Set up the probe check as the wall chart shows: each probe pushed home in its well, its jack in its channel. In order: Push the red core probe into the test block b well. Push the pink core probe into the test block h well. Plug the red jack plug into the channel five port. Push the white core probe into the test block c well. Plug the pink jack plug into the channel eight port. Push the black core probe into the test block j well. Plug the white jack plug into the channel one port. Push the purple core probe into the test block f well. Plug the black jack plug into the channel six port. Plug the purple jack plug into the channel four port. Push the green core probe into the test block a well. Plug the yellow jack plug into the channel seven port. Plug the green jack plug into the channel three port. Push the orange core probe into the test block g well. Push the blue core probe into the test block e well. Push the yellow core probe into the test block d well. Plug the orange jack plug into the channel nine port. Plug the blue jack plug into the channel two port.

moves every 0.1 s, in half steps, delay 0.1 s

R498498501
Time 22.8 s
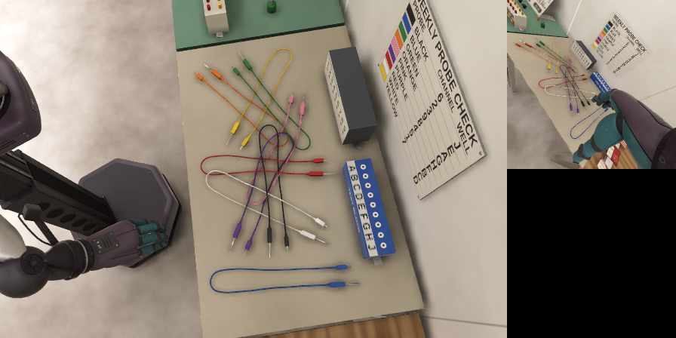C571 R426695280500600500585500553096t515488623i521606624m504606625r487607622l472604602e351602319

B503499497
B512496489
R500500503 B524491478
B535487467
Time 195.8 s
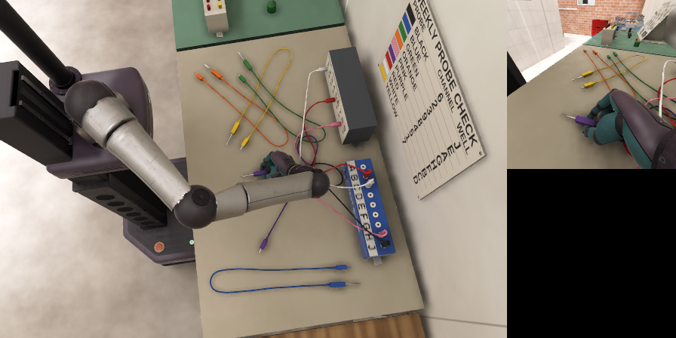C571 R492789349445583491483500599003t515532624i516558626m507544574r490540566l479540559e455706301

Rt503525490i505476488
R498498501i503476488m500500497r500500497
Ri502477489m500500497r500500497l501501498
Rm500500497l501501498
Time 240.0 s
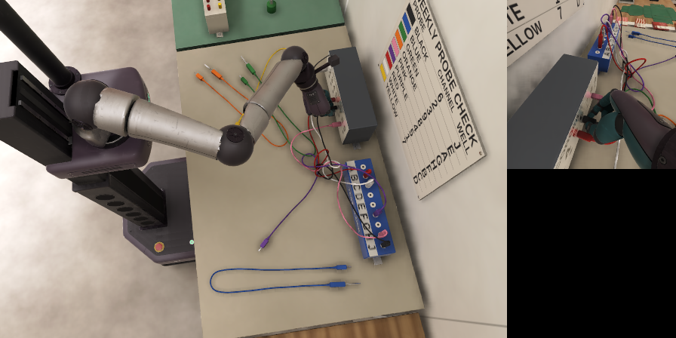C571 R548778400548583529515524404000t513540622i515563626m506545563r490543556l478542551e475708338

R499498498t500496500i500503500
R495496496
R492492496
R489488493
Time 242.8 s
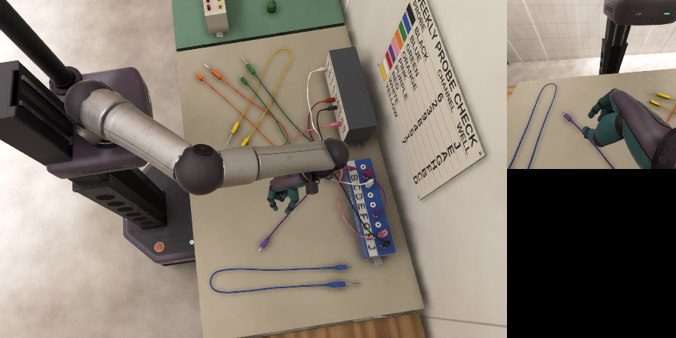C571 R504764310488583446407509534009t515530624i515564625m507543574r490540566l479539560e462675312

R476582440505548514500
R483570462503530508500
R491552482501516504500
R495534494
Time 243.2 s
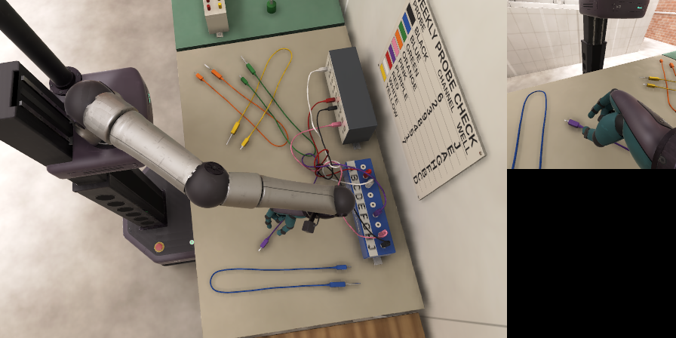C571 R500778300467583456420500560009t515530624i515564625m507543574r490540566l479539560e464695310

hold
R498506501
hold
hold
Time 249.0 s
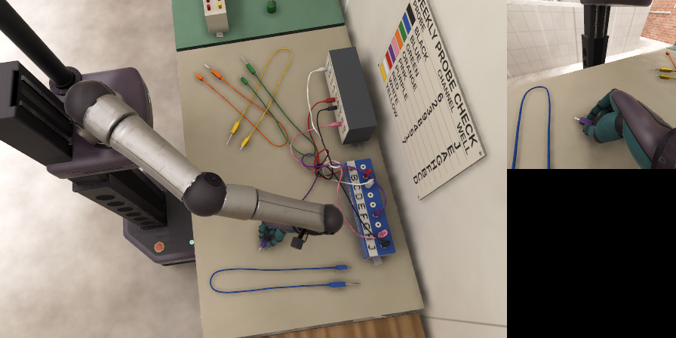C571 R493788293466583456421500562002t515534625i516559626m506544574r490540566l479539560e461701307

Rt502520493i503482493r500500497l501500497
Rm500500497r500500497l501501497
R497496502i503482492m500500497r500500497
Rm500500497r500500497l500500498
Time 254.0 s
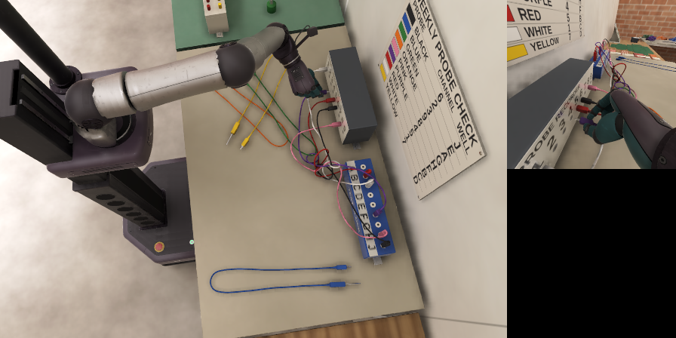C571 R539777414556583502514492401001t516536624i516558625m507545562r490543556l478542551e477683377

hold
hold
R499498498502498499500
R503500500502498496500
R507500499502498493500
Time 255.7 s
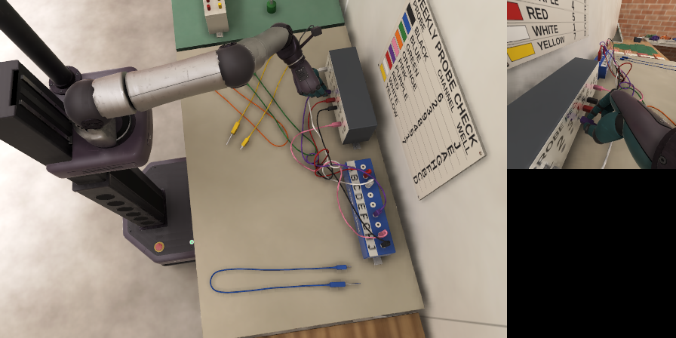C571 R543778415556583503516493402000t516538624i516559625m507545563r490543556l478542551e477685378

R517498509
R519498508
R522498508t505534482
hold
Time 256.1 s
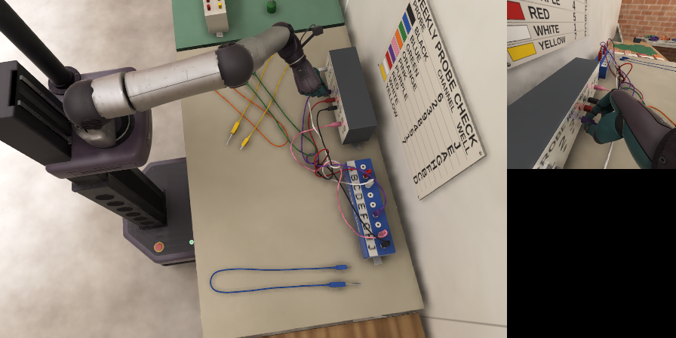C571 R544778416556583502516492402000t514539623i515560626m507545563r490543556l478542551e477686379

hold
hold
hold
R504500505t506525488i506469485
R501500502t502509497i502489497
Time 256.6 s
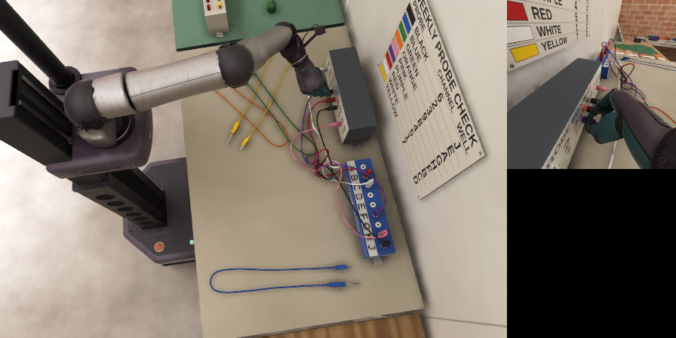C571 R545778416556583503516492402000t512540623i515561626m507545563r490543556l478542551e477686379

R500498500t500499500i500501500
R499498498t500497500i500503500
Rt500495500i499504499
R495496496t502492501i500502499m500498503r500500503l501498502
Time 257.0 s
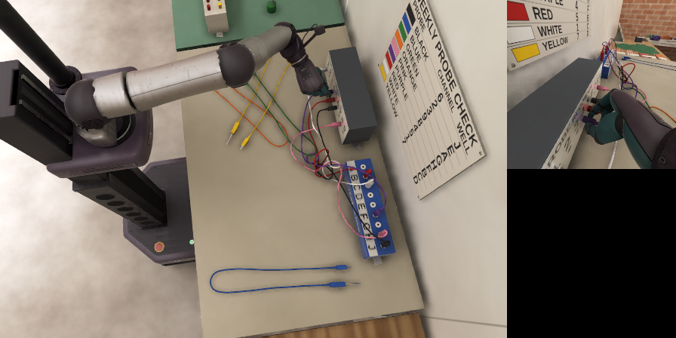C571 R546778416556583504517493402003t512537623i515566626m507545563r490543556l478542551e477686379

R492492496m500499503r500499504l501498505
R489486496i500499500m500499507r500498507l500499504
R482472496t501498501i500497500m500500505r500499504l500499503
R472460496r500501503l500500502
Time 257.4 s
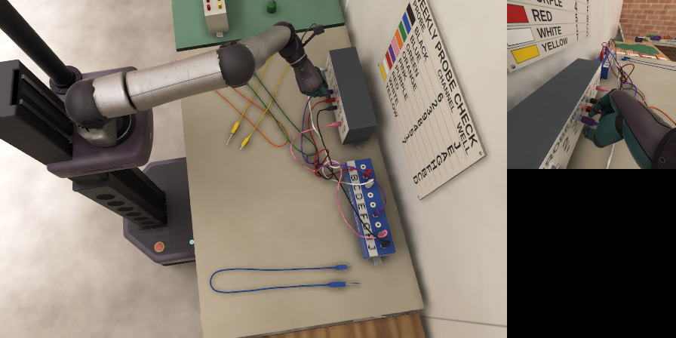C571 R544776416556582504517493402009t514531624i515566626m507543569r490541562l478540556e477684378

R460446498500494500500m499500502r500500502
R449438499502484499500m499500502r500500502l501500502
R440438504502466499500m500500502
R432444510503448498500m500500502r500500502l500500502e485418445
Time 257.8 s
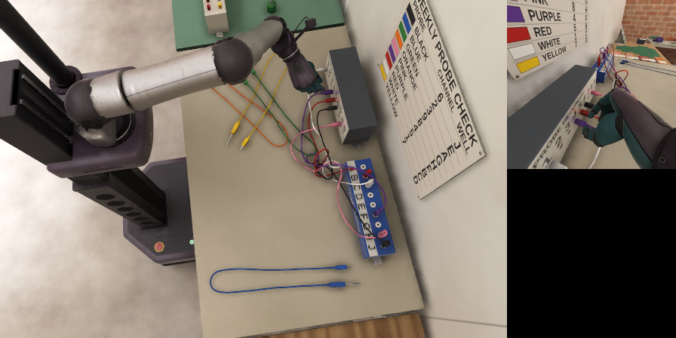C571 R538768416557582507522493403009t514530624i515564626m506543571r490541564l479539558e476677375

R427456516503432498500m500500502r500499501l500500502e481420436
R425466520503422498500m500500502r500499501e478426433
R425474520504416499500e476432430
R426478522504414499500e475440426
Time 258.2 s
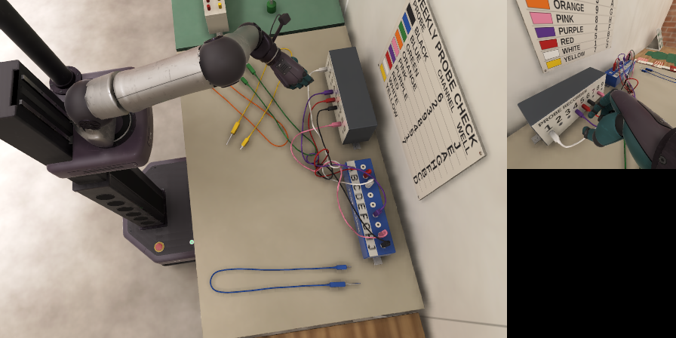C571 R525760421549581533562494422008t514530624i515564626m506543574r490540566l478539560e472660362

R424486523506412501500
R426492525506412501500
R427498526507412502500
R430506527507412502500
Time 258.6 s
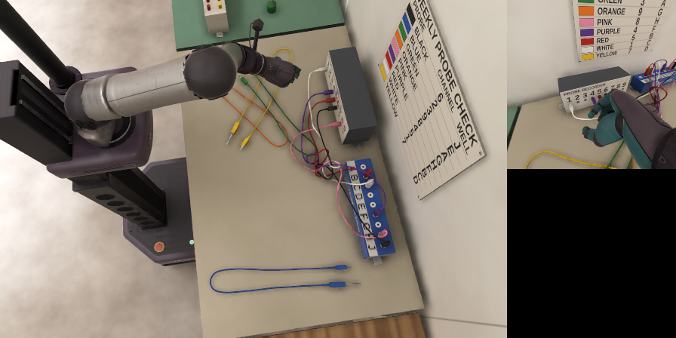C571 R512758426526580554592496461008t514530624i515564626m506543574r490540566l478539560e469653350

R430516527507412502500
R428526528507412502500e501552403
R431538528505412504500e507580401
R435550530504412502500
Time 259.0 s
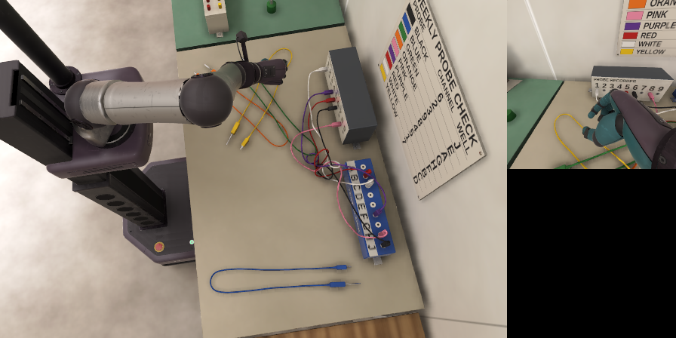C571 R499762432494578562599498511008t514530625i515564626m507543574r490540566l478539560e468659336

R441562528504420502500
R448568525504430502500
R462570517502448503500
R476564511501466502500
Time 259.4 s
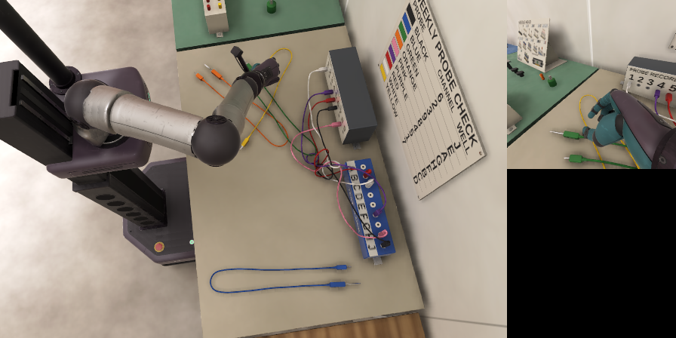C571 R489771436470577556588499548008t514530624i515564626m506543574r490540566l478539560e470674326

R489552506
R495534504
R498518501500498500500
hold
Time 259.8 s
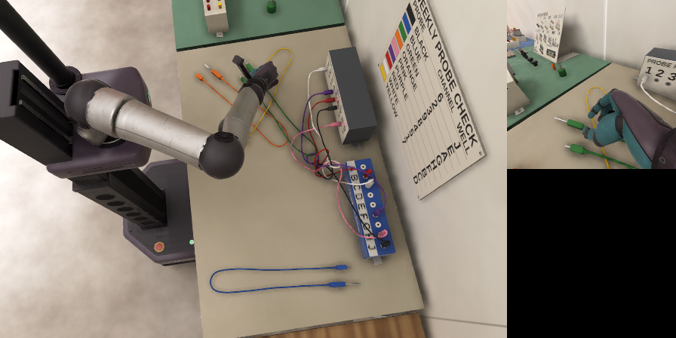C571 R487780437464577553582500557008t514530625i515564626m506543574r490540566l478539560e471687324

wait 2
R497500500
hold
R495502504t501497500i500502500
R491506512
R486512524500502500500i500502500
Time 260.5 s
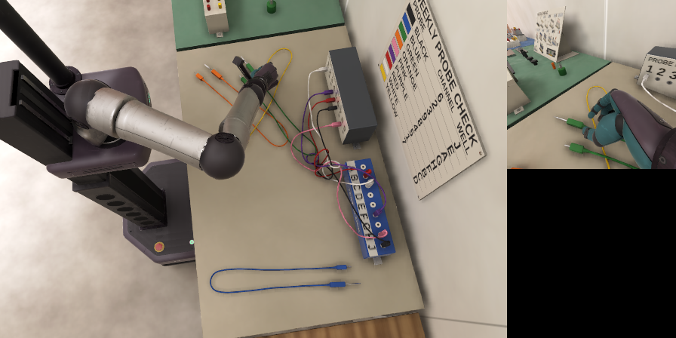C571 R487780437463577553582500557009t515530625i515564626m506543574r490540566l478539560e471688324

R478520537500504500500t500499500
R478528537500506500500
R481534530
R488534517
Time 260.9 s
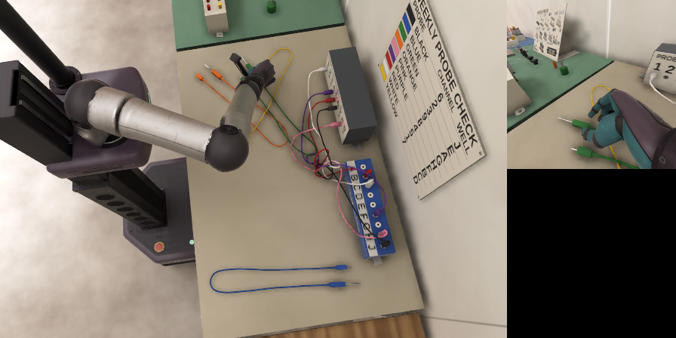C571 R484783442464577553583500556012t515527625i515566626m506543574r490540566l478539560e474690330

R493526508
R497518502
hold
hold
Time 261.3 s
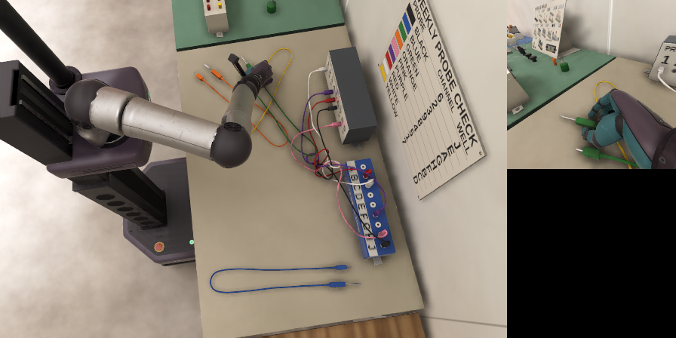C571 R483789445465577554583500555012t515527625i515566626m506543574r490540566l478539560e475695332

R497500500
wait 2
R497498500t499506500i500495500
hold
R499496498t500506500i501494500
Rt500505500i501494500
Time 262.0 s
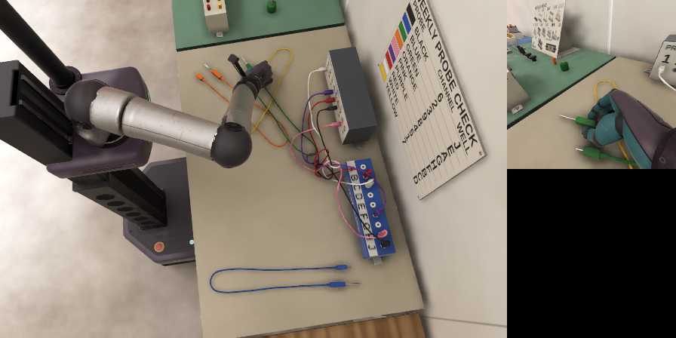C571 R483789445465577554583500555006t515532625i515562626m506543574r490540566l478539560e475694333

Rt500505500i501494500
Rt500504498i500495498
Rt501514495i502486495m500500498r500500498l501500498
Rt503523491i504478490m500500497r500500497
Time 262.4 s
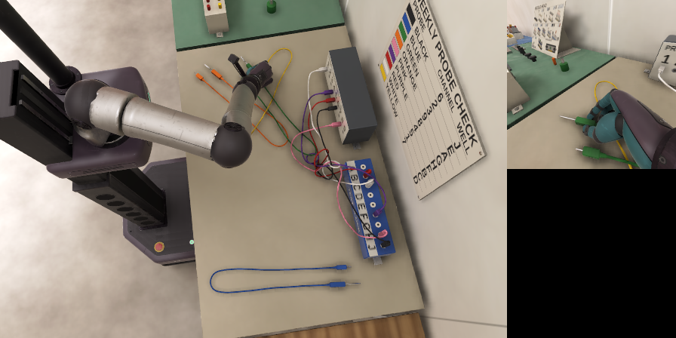C571 R483789445465577554583500555003t515533625i516559626m506543574r490540566l478539560e475694332

Rt503525490i504476489m500500497l501500497
Rt503526490i505476489m500500497r500500497
Rm500500497r500500497l501500497
Rm500500497
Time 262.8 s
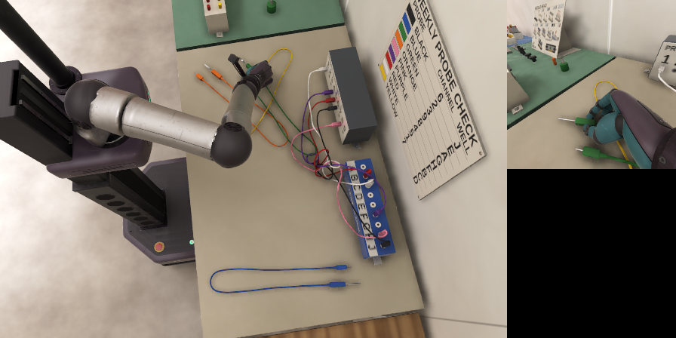C571 R483789445465577554583500555000t515535624i517558625m507544571r490540563l479539557e475694332

Rm500500497r500500497l500500498
Rm500500497l500500498
hold
R497496500m500500497r500501498l500501498
R497488500
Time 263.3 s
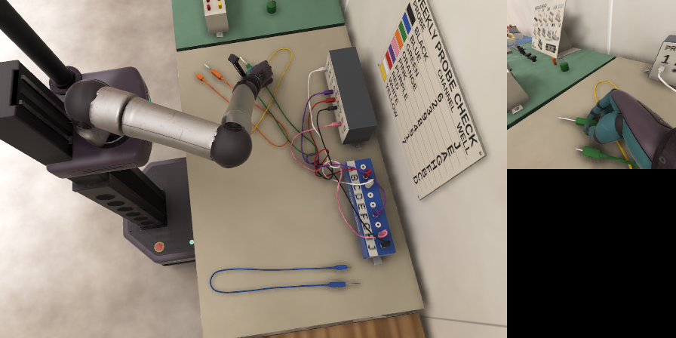C571 R483789445465577554583500555001t514535624i516558625m507544566r490540559l479539553e475694332

R500474497
R504452492498500497500t505525490m500501498r500501499l500501499
R512432480494500495500
R524410466487500490500
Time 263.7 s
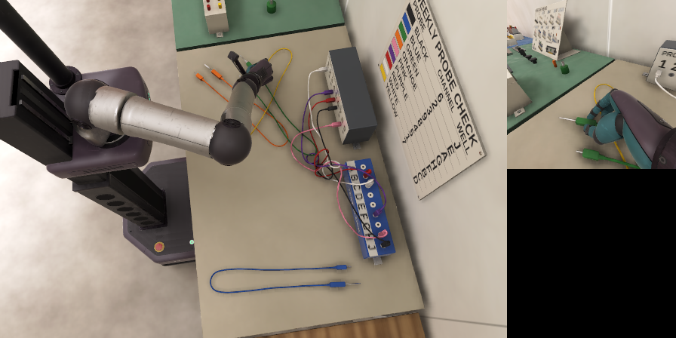C571 R483784444465577553584500555001t515535624i516558625m507544563r490541557l478541552e475690332

R536396449480500488500r500501499l500501499
R548386435475500484500
R556382426470500481500
R560382421467500480500
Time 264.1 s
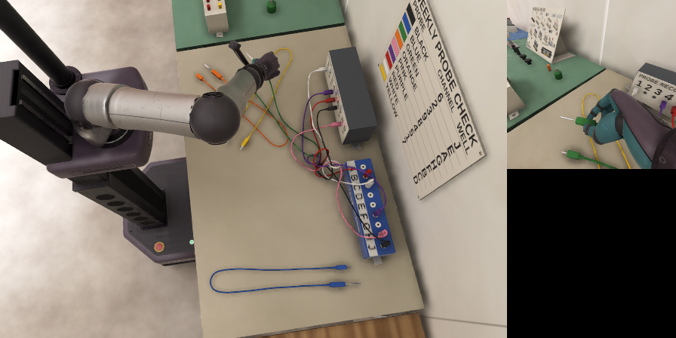C571 R491765433473587542584499555001t515535624i516558625m507545563r490542556l478542551e468658336

R562388417464500477500
R567400410463500475500
R572418404460500475500
R580436395456500473500
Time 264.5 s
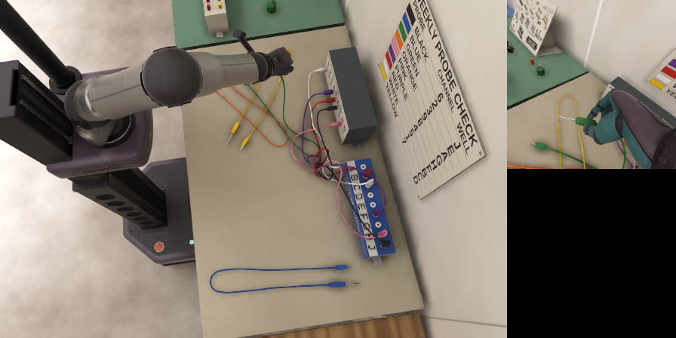C571 R502750420484595526584499555001t515535624i516558625m507545563r490542556l478542551e456638341

R585454388454500470500
R590466384453502468500
R590478382450502468500
R592488380450502468500
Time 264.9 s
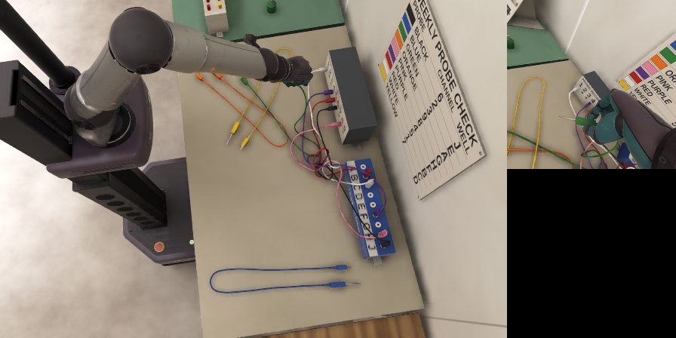C571 R519742398502600496584500554001t515535624i516558625m507545563r490542556l478542551e445624354

R592496380450500468500
R592504380450500468500
R592506380449500466500
R592504380449500466500
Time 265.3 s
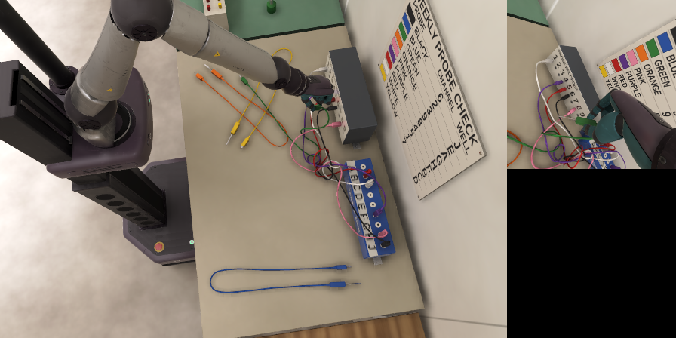C571 R535743377520593469584500554001t515535624i516558625m507545563r490542556l478542551e446626370

R590500382449500466500
R592498383450500468500
R592500393454500470500
R591508414460498475500
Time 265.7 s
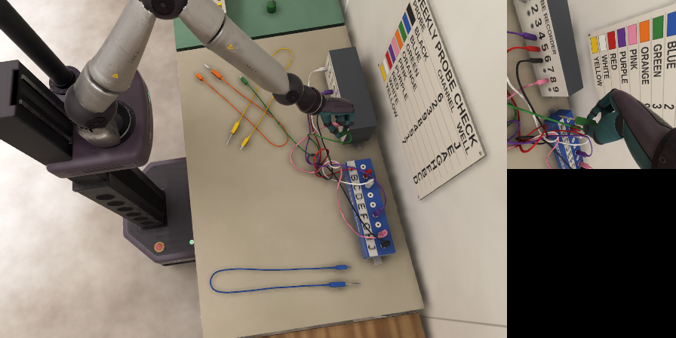C571 R549742359533579448585500553001t515535624i516558625m507545563r490542556l478542551e451633384

R585518439470498481500
R574528465
R559532487489500493500t503526489i505475488r499501499
R539528495
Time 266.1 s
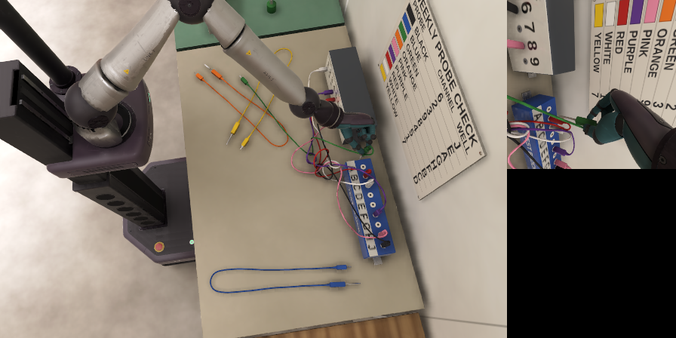C571 R565745349540565436584500554001t515535624i516558625m507545563r490542556l478542551e461651393

R521520501
hold
hold
hold
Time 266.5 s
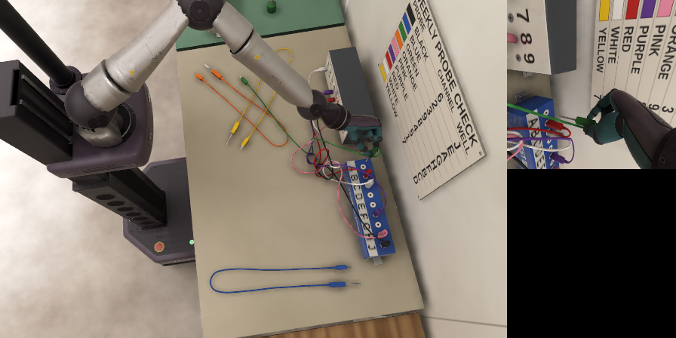C571 R568747350541564435585500553001t515535624i516558625m507545563r490543556l478542551e462655395

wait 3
R499498496
hold
R499498496
hold
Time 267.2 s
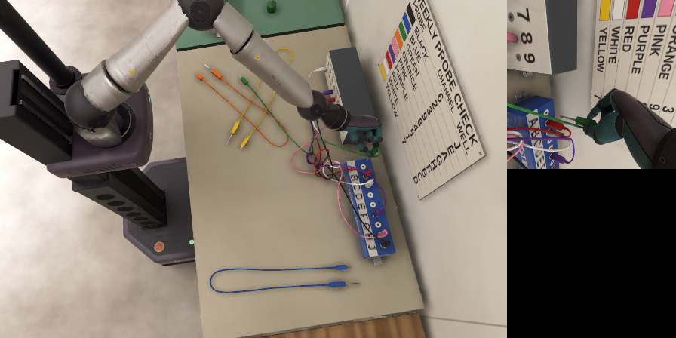C571 R568748349541564435585500553001t515535624i516558625m507545563r490543556l478542551e463655395

hold
R496510498
R495522496500500497500
R493534498
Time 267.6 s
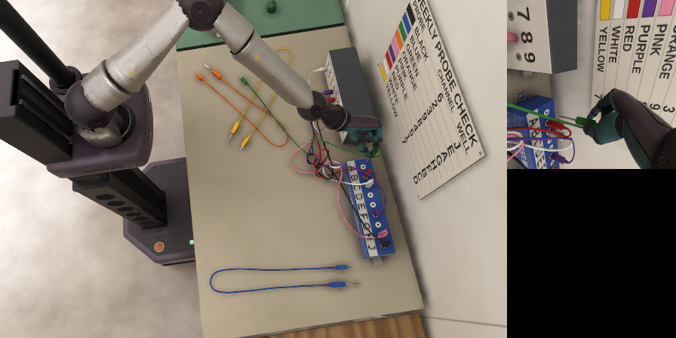C571 R568748349541564435585500553001t515535624i516558625m507545563r490543556l478542551e463656394

R496536498
R496532498499500498500
R497522500
R497514500
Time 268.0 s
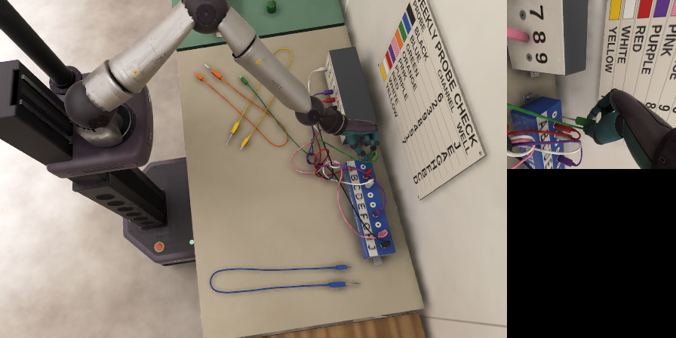C571 R567755349542564435585499553001t515535624i516558625m507545563r490543556l478542551e464662398

hold
hold
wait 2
R499500498
R500504500498500501500
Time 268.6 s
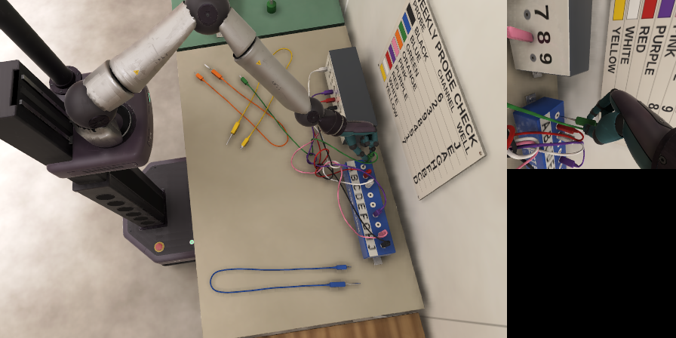C571 R567756349542563435584499553001t515535624i516558625m507545563r490543556l478542551e465663398

R500506500
R502508499
R500510497
R499510496
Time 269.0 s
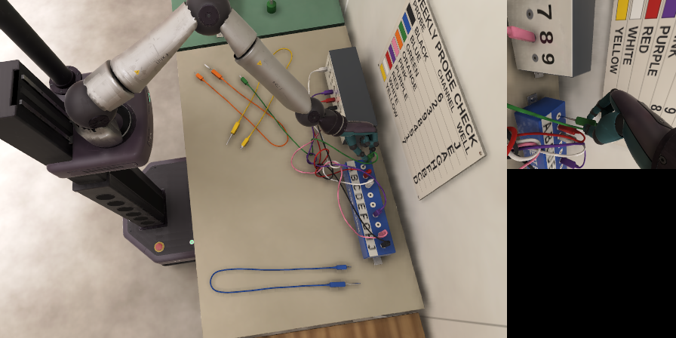C571 R568757349541563434584500554001t515535624i516558625m507545563r490543556l478542551e465664398

hold
hold
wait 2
R496504498t504535483i507466482
R494510495t505537481i508464480
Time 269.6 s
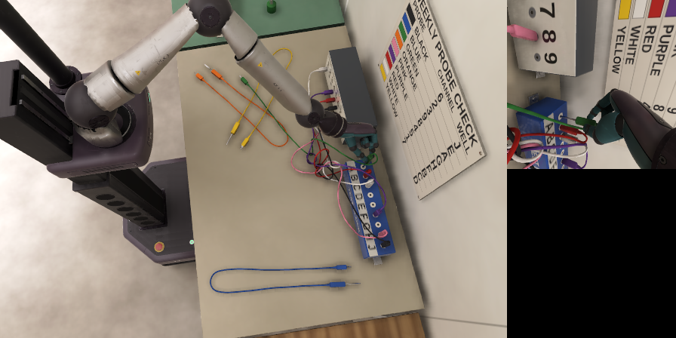C571 R568758349541563434585500553001t515535624i516558625m507545563r490543556l478542551e465665398

R491516495i508464479
R492520493t505537480
R494524495
R494526495
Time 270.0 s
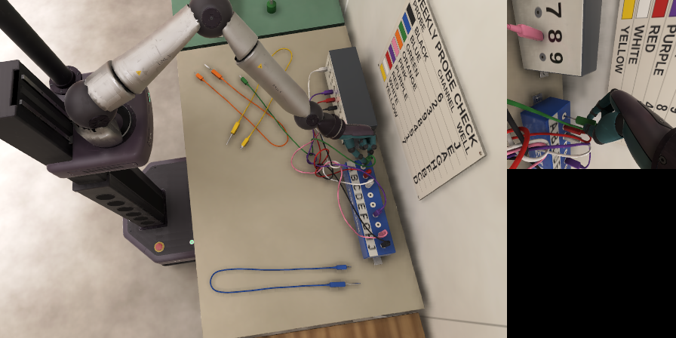C571 R567761349541563435584500553000t515536624i516558625m507545563r490543556l478542551e466668399

R492528496500500500500
R494530495
R495530496
R494536495
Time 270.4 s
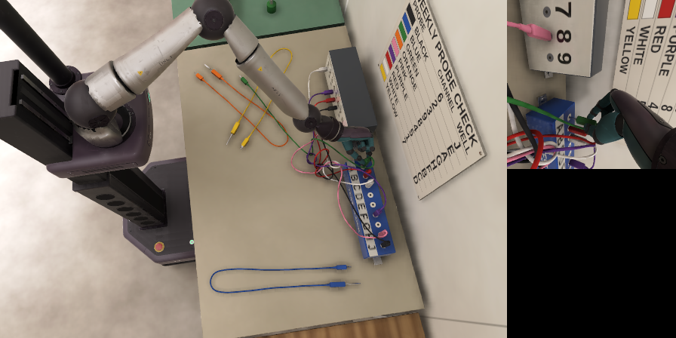C571 R567763349542563435584499554000t514536624i516558626m507545563r490543556l478542551e466670400

R496536495
R496530495t506537481i508462478
R495524496
R495520496
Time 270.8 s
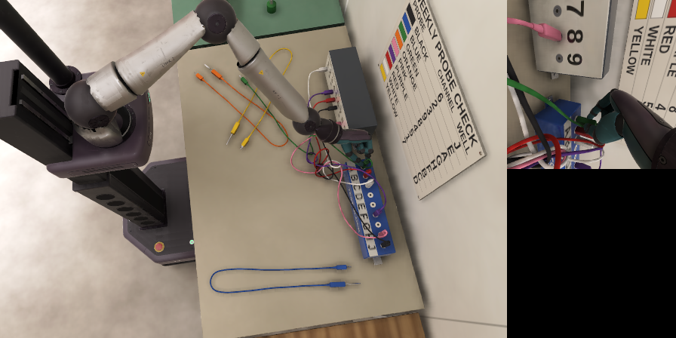C571 R567768349542563435584499554000t514536624i516558626m507545563r490543556l478542551e467675401

hold
hold
hold
R496512495t506534483i507465481m500500501r500500501l500499501
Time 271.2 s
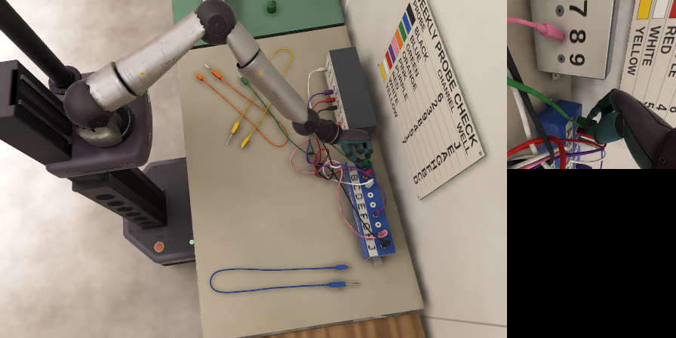C571 R567768349543562435584499554000t514536624i516558626m507545563r490543556l478542551e467676401

R496506495t504519493i504480491m500498503r500500503l501498503
R498502497t502501499i501499498m500500506r500498508l501499505
R498500497t501494501i499506500m500499507r500498505l501499505
R497498500t500493501i497506500m499500506r500499503l500499503
Rt501493500m499500503r500500502l500500502
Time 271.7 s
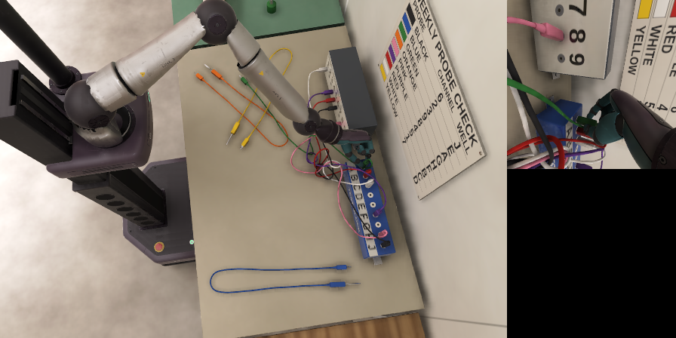C571 R567769349542563434584500553005t514533624i516562625m507544569r490541562l478540556e467675400

R495490504t501497500i499502500m500500502l500500502
R492488506t501500500i500499500m500500502r500500502
R487480515t500501500i500499500m500500502r500500502
R481472525m500500502l501500501
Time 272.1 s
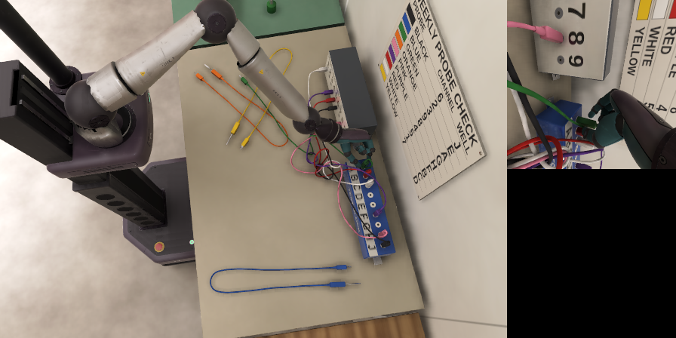C571 R566768349542563434584500554011t515528624i515565625m506543572r490541564l478540558e467674401

R471462538502500503500
R460454543508500507500r500499501
R449452542518500519500l500499501
R440454537525498529500
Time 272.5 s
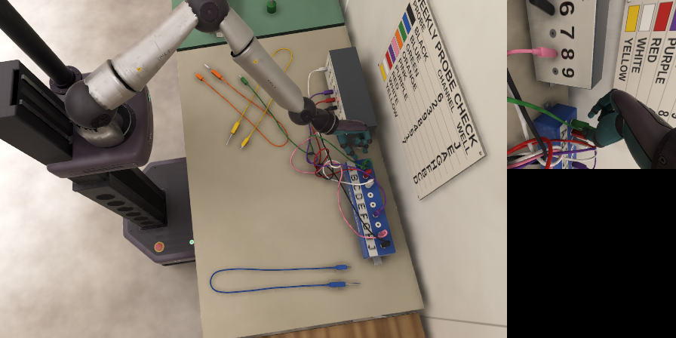C571 R562762355541565435584500554009t515529624i515564626m506543574r490541565l479540559e463667404

R438458528531496537500
R440464524533496543500
R445464520532494544500
R445464517530490545500
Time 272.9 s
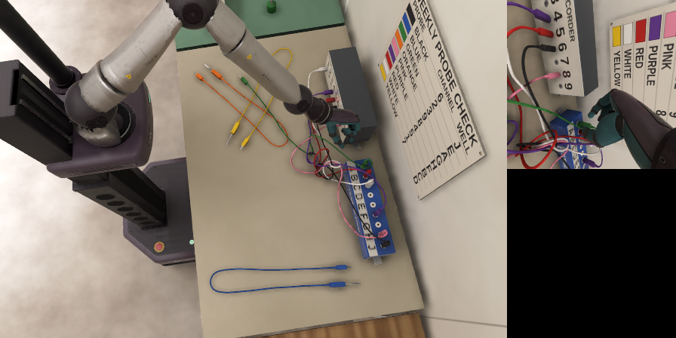C571 R552757361528580447583508555009t515529624i515564626m506543574r490540566l478539560e460645385

R445464515530486545500e484468290
R439466517530478548500e483496305
R430470521533470553500e483520325
R421474526533460555500
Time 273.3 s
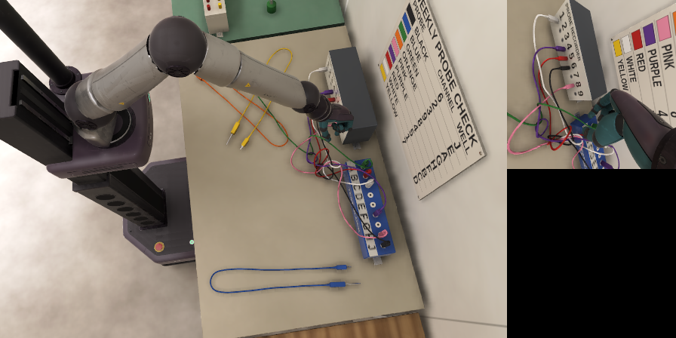C571 R540753365505593464573521565009t515529624i515564626m506543574r490540566l478539560e457637345

R417478527533452558500
R415482528529446556500
R414490529526440553500
R414498529522436548500
